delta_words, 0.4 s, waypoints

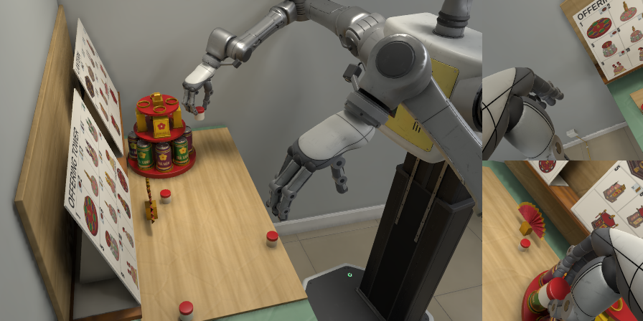R -117 696 1257, -1 100 0, -77 0 -64, 26, tips 15 28 134, 26 70 135, 7 70 135, -11 47 60. L 123 433 516, 0 100 0, 90 0 43, 104, tips 9 10 133, 25 -112 135, 7 -113 135, -11 -113 131. Base. Camera 948, 2 59 81, 100 -4 0

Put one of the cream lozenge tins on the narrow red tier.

R left 73 up 58 near 5 cw 2 close 14t501519495i499492497m499490496r500500500 L right 0 tipaway 0 B500500500
